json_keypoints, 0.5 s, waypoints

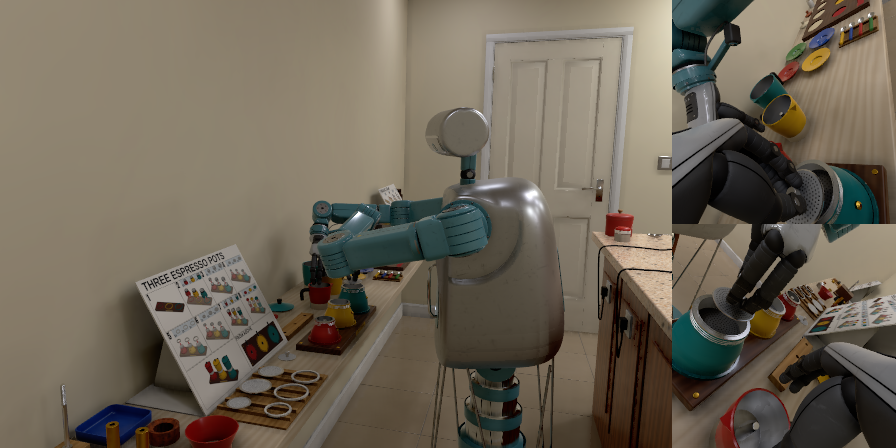R 564 -234 103, 0 0 -100, -13 99 0, 87, tips 15 -5 125, 24 98 126, 6 97 126. L 435 -178 130, -1 0 -100, -71 70 1, 5, tips 16 -35 125, 24 -55 125, 7 -55 126. Base. Camera -18 1403 551, 30 -94 -16, -95 -31 0
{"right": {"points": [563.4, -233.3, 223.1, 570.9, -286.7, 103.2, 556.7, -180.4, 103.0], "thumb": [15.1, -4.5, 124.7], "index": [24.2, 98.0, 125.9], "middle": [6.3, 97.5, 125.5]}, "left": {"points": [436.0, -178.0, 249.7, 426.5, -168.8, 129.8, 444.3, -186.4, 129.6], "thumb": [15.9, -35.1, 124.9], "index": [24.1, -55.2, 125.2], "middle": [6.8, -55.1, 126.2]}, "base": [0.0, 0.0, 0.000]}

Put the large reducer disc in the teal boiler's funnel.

{"right": {"points": [563.3, -232.5, 223.5, 570.4, -286.0, 103.6, 556.5, -179.6, 103.4], "thumb": [15.2, -4.5, 124.7], "middle": [6.3, 97.5, 125.4]}, "left": {"points": [435.7, -189.1, 244.7, 428.8, -181.9, 124.7, 443.0, -196.0, 124.7], "thumb": [15.5, -36.9, 124.4], "index": [23.8, -54.5, 125.5], "middle": [6.4, -54.1, 125.7]}, "base": [-0.5, 0.1, 0.000]}
